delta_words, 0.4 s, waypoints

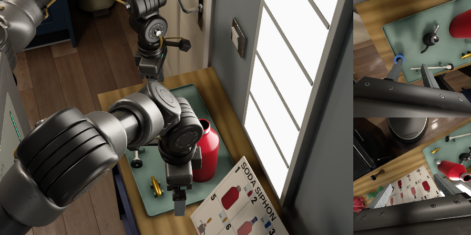R 1 1033 601, 0 100 0, -8 0 100, 110. L -52 1214 1013, 8 99 -10, -21 -8 -97, 48. Camera 2100, 0 80 60, 100 0 0

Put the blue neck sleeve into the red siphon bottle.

R left 1 down 1 tipaway 0 L down 13 away 34 tipaway 6 cw 2 tipleft 5
